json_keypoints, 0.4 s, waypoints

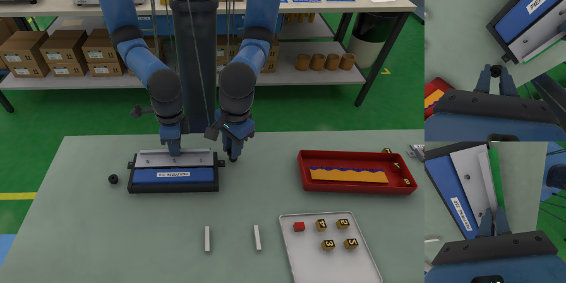R 399 -42 53, 0 0 -100, -100 -3 0, 11. L 429 119 87, 0 0 -100, -76 -65 0, 23. Base. Camera 889 68 631, -67 0 -74, 0 100 0
{"right": {"points": [398.9, -41.5, 173.2, 415.2, -41.4, 53.3, 383.8, -42.3, 53.1]}, "left": {"points": [428.4, 118.6, 207.3, 412.1, 104.9, 87.2, 444.9, 132.7, 87.3]}, "base": [0.0, 0.0, 0.000]}

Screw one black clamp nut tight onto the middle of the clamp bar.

{"right": {"points": [399.4, -40.9, 171.3, 425.2, -41.0, 51.2, 372.9, -42.6, 51.3]}, "left": {"points": [428.0, 118.5, 207.5, 420.5, 112.3, 87.5, 435.8, 125.2, 87.5]}}
